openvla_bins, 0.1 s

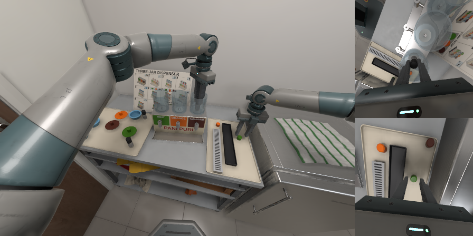R 373 92 688, 0 74 67, 98 13 -15, 41. L 111 -91 631, 0 74 67, -47 -59 66, 25. Base. Head 2 42. Camera 582, 0 -74 -67

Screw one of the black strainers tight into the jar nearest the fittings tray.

128 128 128 128 128 128 81 129 128 128 129 155 155 38 128 128 128 128 128
